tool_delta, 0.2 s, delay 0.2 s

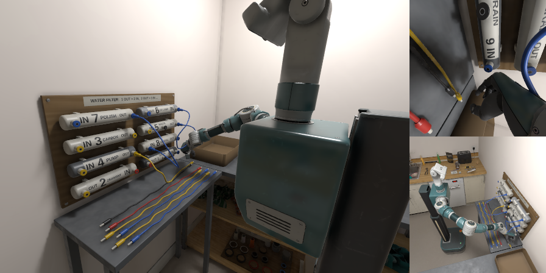R -70 437 1120, 33 72 61, -89 3 45, 11, tips 15 28 124, 15 65 125, 7 43 74, -10 40 66, -21 39 60. Base. Camera 505, 1 27 96, 100 -5 0

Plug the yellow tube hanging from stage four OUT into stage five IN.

R512500515501501502501t500499500i500500500m500500500r500500500l500500500
